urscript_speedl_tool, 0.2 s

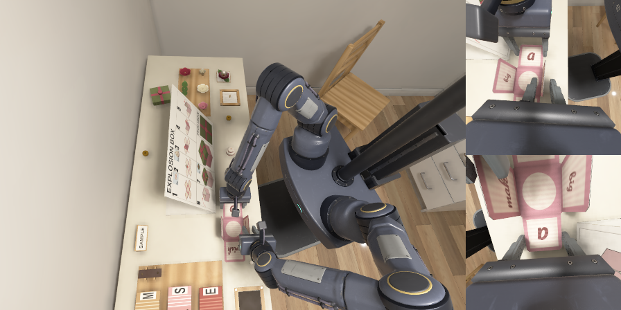R 80 910 224, 1 99 -15, -100 0 -5, 75. L 134 851 123, -11 81 57, 99 11 5, 26. Base. Camera 923, 8 89 44, 100 -9 0

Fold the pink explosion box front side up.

speedl(in_tool([0.000, 0.000, 0.000, 0.00, 0.00, 0.00]), a=5) # right
rq_move(87) # right
speedl(in_tool([0.000, 0.000, 0.000, 0.00, 0.00, 0.00]), a=5) # left
rq_move(255) # left
set_base([0.000, 0.000, 0.00])
